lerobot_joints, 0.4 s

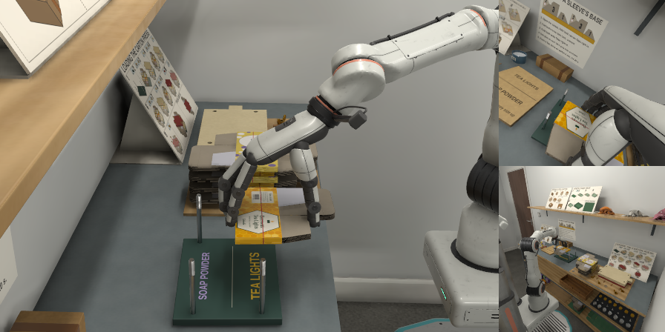R joints -32 -1 100 -33 53 29, 577 297 161, 3 13 -99, 100 2 4, 126, tips 21 -6 177, 30 141 179, 5 141 178, -18 141 173, -39 139 150. Torso joints 273. Base. Camera 622 1372 759, 0 -91 -42, -100 0 1
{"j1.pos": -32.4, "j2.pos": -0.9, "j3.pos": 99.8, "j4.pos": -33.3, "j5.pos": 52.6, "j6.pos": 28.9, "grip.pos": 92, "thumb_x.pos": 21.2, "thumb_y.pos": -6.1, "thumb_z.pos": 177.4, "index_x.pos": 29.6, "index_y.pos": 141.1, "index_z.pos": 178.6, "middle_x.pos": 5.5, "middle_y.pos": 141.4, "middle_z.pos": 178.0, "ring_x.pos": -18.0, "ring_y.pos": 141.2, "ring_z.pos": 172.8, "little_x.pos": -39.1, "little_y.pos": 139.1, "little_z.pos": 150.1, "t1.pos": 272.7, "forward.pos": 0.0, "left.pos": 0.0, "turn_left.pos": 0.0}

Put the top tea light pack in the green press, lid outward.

{"j1.pos": -32.1, "j2.pos": 0.3, "j3.pos": 108.7, "j4.pos": -33.3, "j5.pos": 40.9, "j6.pos": 36.6, "grip.pos": 82, "thumb_x.pos": 20.9, "thumb_y.pos": 10.7, "thumb_z.pos": 179.6, "index_x.pos": 29.6, "index_y.pos": 132.1, "index_z.pos": 180.4, "middle_x.pos": 5.6, "middle_y.pos": 136.7, "middle_z.pos": 178.1, "ring_x.pos": -17.8, "ring_y.pos": 137.7, "ring_z.pos": 173.4, "little_x.pos": -39.0, "little_y.pos": 139.1, "little_z.pos": 150.1, "t1.pos": 272.7, "forward.pos": -0.2, "left.pos": -0.2, "turn_left.pos": 0.0}
